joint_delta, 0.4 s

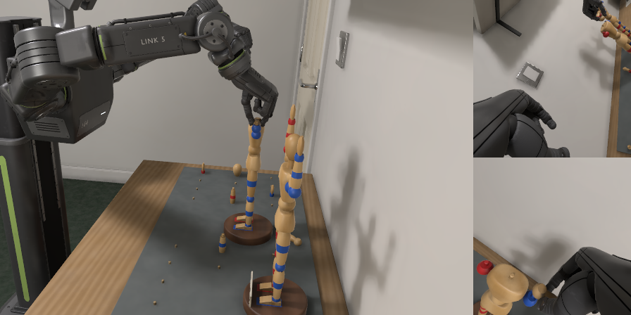R joints 129 47 -118 71 111 -62 20, 629 -297 308, -2 16 -99, 100 6 -1, 2, tips 14 28 104, 13 48 106, 6 37 54, -8 35 48, -18 35 44. L joints 116 56 -82 109 83 -63 17, 542 167 371, 42 1 -91, -72 61 -33, 17, tips 13 -19 104, 12 -60 105, 6 -37 62, -8 -33 55, -18 -33 50. Torso joints 585. Base. Camera 672 -1070 538, -10 92 -38, 99 13 6

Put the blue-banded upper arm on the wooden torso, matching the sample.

R490499502498501500488498t501508498i501492497m500500500r500499501l500500500 L500500500500500500500501t500499500i500500500m500500500l500500500 B500500500
